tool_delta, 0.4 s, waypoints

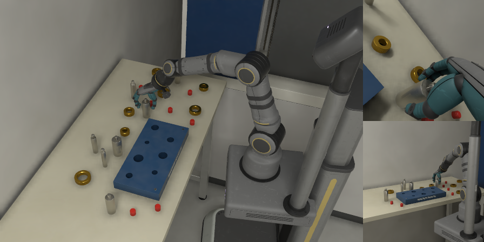R -113 1063 1192, 0 100 0, -98 0 20, 43, tips 13 12 104, 20 67 105, 5 67 105. Base. Camera 1118, 2 69 72, 100 -2 0

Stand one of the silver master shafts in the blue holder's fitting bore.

R500500500500500500490t500505500i500495500m500495500
